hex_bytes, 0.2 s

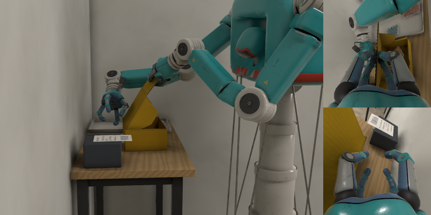R -173 264 1339, 7 50 -86, -95 29 9, 50, tips 0 -32 123, 31 0 123, 0 31 123, -31 0 124. L -29 136 1373, -57 52 64, 77 5 64, 2, tips 0 8 121, 7 0 122, 0 -7 122, -8 0 122. Base. Camera 368, 0 17 99, 100 -1 0

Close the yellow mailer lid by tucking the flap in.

7FF81B7EC7EF80B8B83D88007568038A98008038008AC8037588008037BB82780F85087895BFFF800800800800800800800800800800800800800800800
